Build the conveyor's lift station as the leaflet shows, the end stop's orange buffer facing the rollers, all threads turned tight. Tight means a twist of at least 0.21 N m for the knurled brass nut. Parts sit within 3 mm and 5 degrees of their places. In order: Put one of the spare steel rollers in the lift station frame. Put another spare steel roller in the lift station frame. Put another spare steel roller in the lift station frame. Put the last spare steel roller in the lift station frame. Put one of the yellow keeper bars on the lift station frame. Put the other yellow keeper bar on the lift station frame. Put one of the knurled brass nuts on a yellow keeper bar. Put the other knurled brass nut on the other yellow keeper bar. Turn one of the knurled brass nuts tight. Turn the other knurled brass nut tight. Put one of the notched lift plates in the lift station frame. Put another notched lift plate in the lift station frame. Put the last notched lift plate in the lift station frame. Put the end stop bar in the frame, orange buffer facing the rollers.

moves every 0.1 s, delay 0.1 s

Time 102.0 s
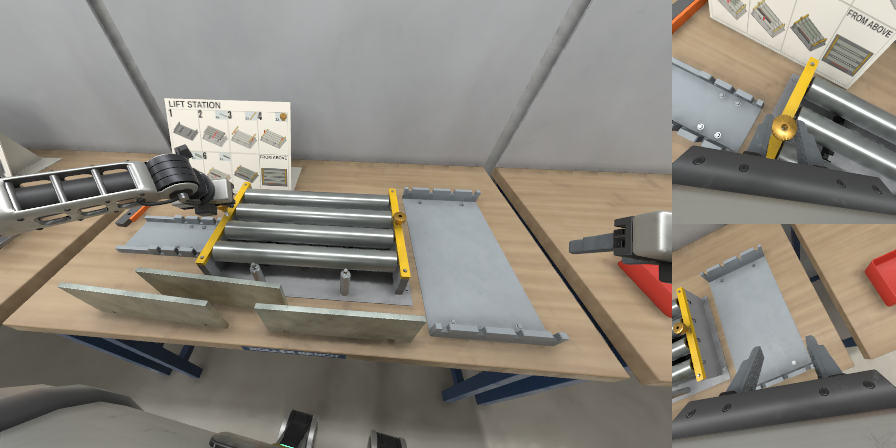C546 R601569304514583553596500474059e625555217 L425597363489580559598500519031e381539281 E511546

L500506500
L500505500
L500504500
hold
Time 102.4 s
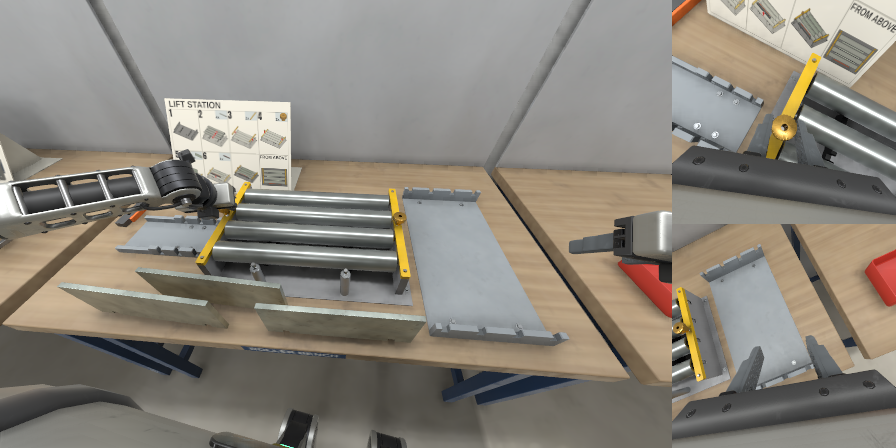C546 R601569304514583553596500474059e625555217 L425599363489580559598500519031e382540281 E511546

hold
hold
L500500500500500500512
hold
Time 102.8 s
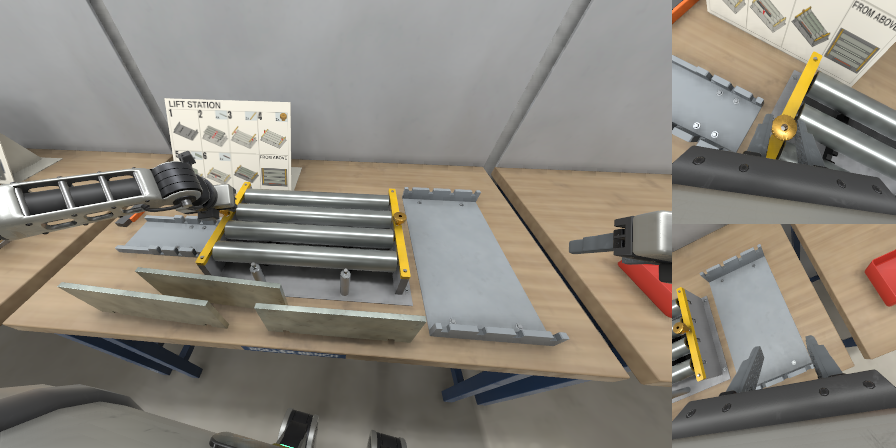C546 R601569304514583553596500474059e625555218 L425600363489580559598500519031e382540281 E511546

hold
hold
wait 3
R492503506498497500488 L500491500498499499500
R483507513495494501500 L500483500496498498500
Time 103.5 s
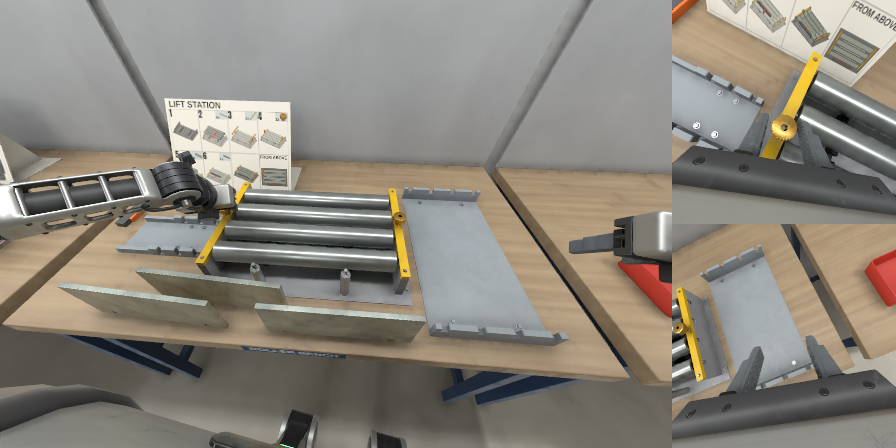C546 R601569304514584553597500474057e625555218 L425600363489580559598500519043e382540281 E511546

R474510521493490501500 L499481500491496497500
R466513527491487500500 L499484499486495496500
R461514530490485500500 L501484499484494495500
R460514531490484500500e481508554 L500484499484493495500
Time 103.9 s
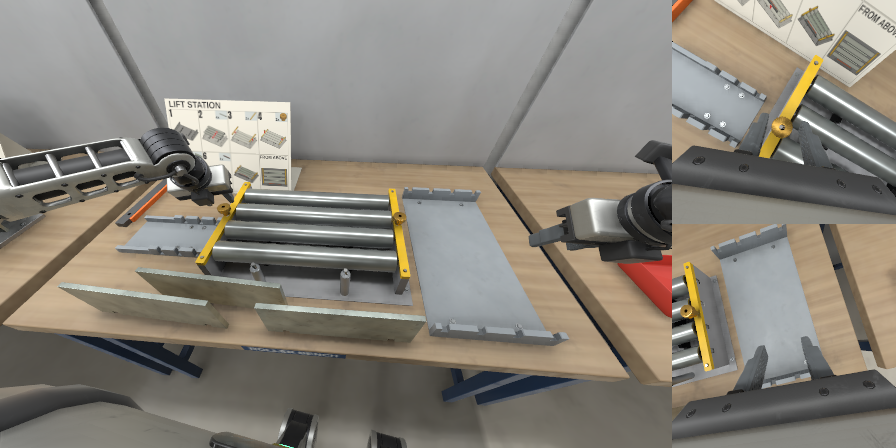C546 R589574314506589544599499490047e622558234 L425592362490589545597498525043e383538283 E511546

R460514530490484500500e483497549 L501483499483493494500
R460514530490484500500e482491547 L501482498483493494500
R461515531490484499500e478491546 L501482498483494495500
R461515530490485499500e472494545 L501484498484494495500
